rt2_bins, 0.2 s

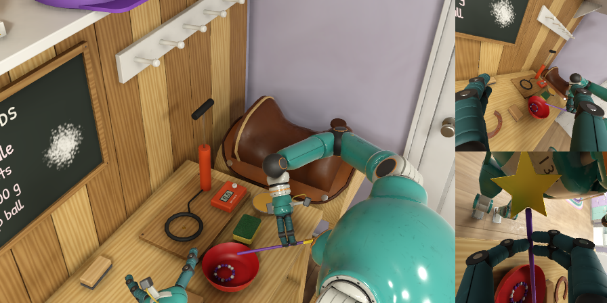R 271 -56 145, -51 50 -70, -16 75 65, 3, tips 0 -11 129, 12 9 130, -12 9 130. L 412 340 387, 62 -75 -21, -66 -65 38, 126, tips 0 75 145, 12 -74 147, -12 -74 147. Camera -69 897 1290, 39 -68 -63, -87 -50 0

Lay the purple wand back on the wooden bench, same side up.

0 137 114 129 136 120 134 255 128 128 128 128 128 128 128 128 128 128 128 128 128 128 128 0 128 128 128 128 128 128 128 128 128
